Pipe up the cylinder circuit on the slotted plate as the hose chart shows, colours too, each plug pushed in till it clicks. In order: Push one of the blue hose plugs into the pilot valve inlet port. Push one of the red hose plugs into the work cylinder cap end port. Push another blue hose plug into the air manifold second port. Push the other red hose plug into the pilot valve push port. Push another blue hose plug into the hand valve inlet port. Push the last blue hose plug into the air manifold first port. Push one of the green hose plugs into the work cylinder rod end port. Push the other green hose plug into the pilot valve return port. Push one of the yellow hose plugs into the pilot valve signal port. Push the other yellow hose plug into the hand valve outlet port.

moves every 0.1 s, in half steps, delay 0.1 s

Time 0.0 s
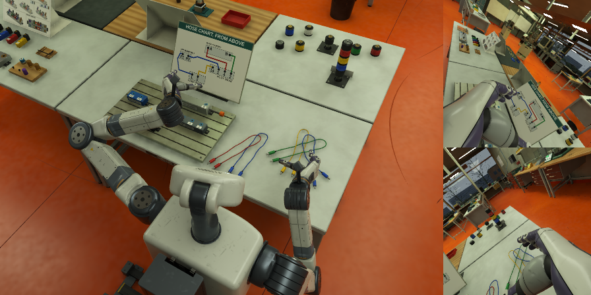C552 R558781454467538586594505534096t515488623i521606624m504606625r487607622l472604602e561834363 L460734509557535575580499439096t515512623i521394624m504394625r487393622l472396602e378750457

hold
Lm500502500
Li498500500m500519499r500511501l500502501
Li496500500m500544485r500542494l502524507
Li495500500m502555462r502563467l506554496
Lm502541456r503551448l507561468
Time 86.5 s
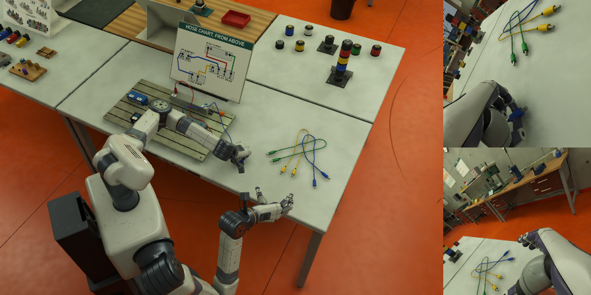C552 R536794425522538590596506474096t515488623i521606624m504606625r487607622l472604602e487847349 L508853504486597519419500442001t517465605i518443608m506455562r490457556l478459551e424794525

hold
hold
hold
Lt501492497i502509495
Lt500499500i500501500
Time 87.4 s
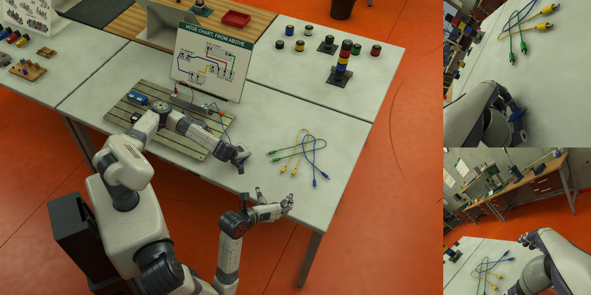C552 R536794425522538590596506474096t515488623i521606624m504606625r487607622l472604602e487847349 L508854504487597519419500442007t518470606i518439607m506455563r490457557l478459551e424795525

Lt500504501i499491501r500501504l501502505
Lt500500501i499493501m500500506
Lt500498500m500500506r500503504
Lt500497499i500503500r500502505l500500504
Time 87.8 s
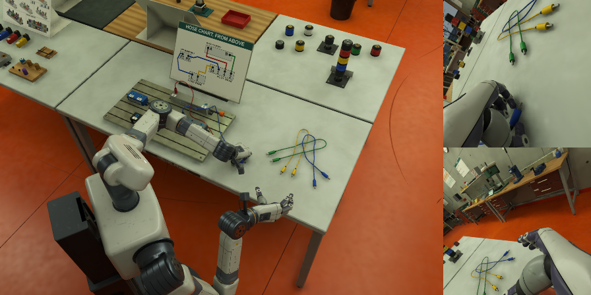C552 R536794425522538590596505474096t515488623i521606624m504606625r487607622l472604602e487847349 L508854504487597519419500442014t517473607i517431607m506456571r490459561l479461556e424795525

L499500502498500499500t501492497i502510497m500501500r500501502l500500501
L498492506496500498500t501487494i503515494m500500497r500499498l500499498
L495484507492502494500t501487495i502513495m500500497r500500497l501499497
L495484507483502489500t500495499i500505500m500500497r500500497
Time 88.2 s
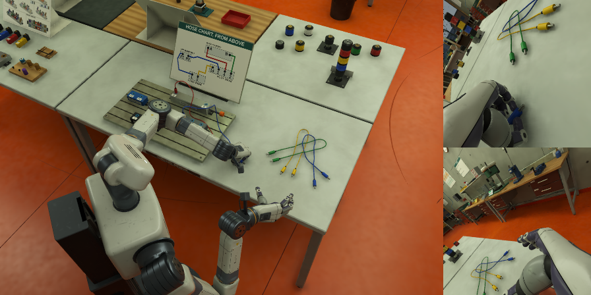C552 R536794425522538590596506474096t515488623i521606624m504606625r487607622l472604602e487847349 L508852505488598516418500442002t518465604i519441604m506456570r490459562l479460556e422794526

L496490505476504486500t500500501i499500502m500500497r500500497l501499498
L497490507471504482500t500505501i499496502m500500497l500500498
L497488507469504481500t500505501m500500497r500499498l500500498
L495488507468504478500t500500501i500500501m500499500r500499500l499500500
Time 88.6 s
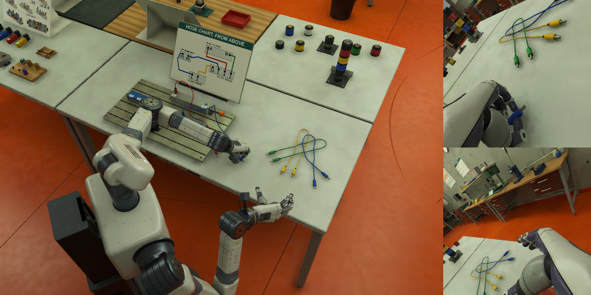C552 R536794425522538590596506474096t515488623i521606624m504606625r487607622l472604602e487847349 L508850505500600498417499444007t518469605i518438607m506456566r490459559l479460553e412792528

L496490505468504478500t500504501i500496501m500501507r500501507l500501506
L495490507466504477500
L495488507467504480500m500500506
L495490507467504480500e453480504
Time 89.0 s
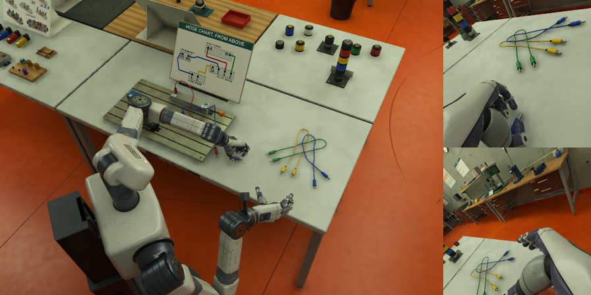C552 R536794425522538590596506474096t515488623i521606624m504606625r487607622l472604602e487847349 L507848505514596476415499447012t518472606i518434608m506457573r490460566l479461559e401790530

L498490506471504482500
L497492507475504483500
L496494505481504488500
L497494503487502490500
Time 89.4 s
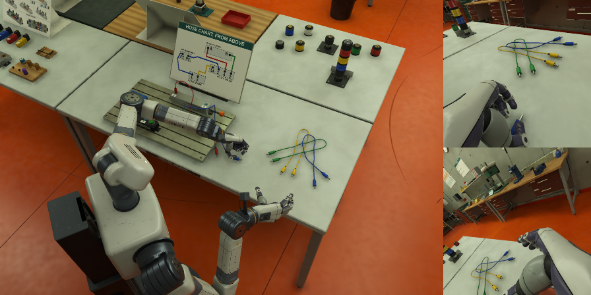C552 R536794425522538590596506474096t515488623i521606624m504606625r487607622l472604602e486847349 L507846506523588459414500450012t518473606i518434608m506456574r490460566l479461559e395787530

L498496504492500494500
L499498502494500498500
hold
hold
